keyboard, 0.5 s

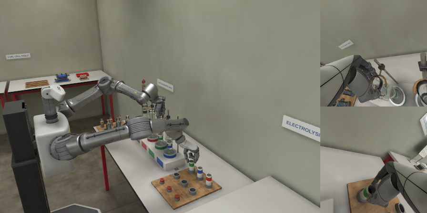R 175 833 1285, 3 100 -1, 95 -3 -30, 15, tips 15 27 134, 17 69 136, 7 47 74, -11 44 66. L -14 628 1516, -2 100 1, -39 0 -92, 36, tips 14 -23 134, 26 -74 135, 7 -76 135, -11 -47 60. Base. Camera 924, -1 35 94, 100 2 0

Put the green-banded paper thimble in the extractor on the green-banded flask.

R> r40 x15 L> d1 r8 z4 thumb -3 24 6 index 2 -13 3 middle 0 -13 4
